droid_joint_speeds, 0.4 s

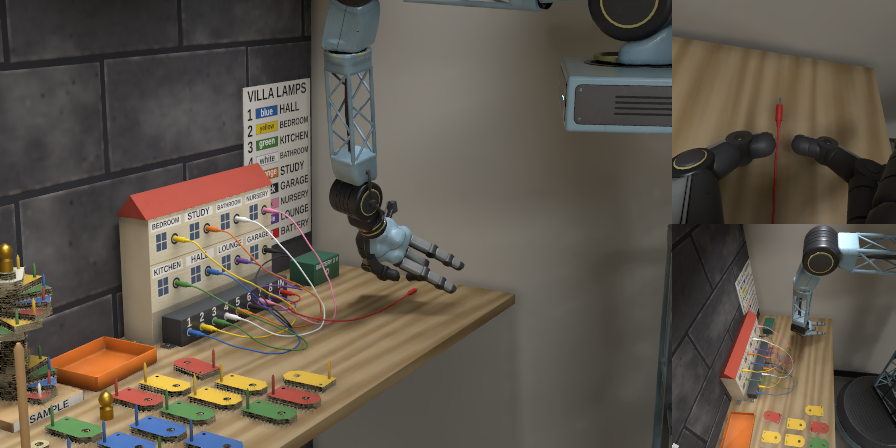R joints 19 80 -13 97 106 -29 70, 478 -444 51, -30 -57 -76, -93 35 11, 16, tips 0 -21 158, 30 125 156, 0 18 161, -30 125 157. Torso joints 827. Base. Camera 234 1792 709, 17 -96 -23, -98 -17 0

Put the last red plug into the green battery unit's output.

[0.11, 0.14, -0.02, -0.17, -0.02, 0.02, -0.04, 0.89, 0.000, 0.000, 0.000, 0.000, 0.000, 0.000, 0.000, 0.000, 0.000, 0.000, 0.000, 0.000, 0.000, 0.000, 0.000, 0.000]
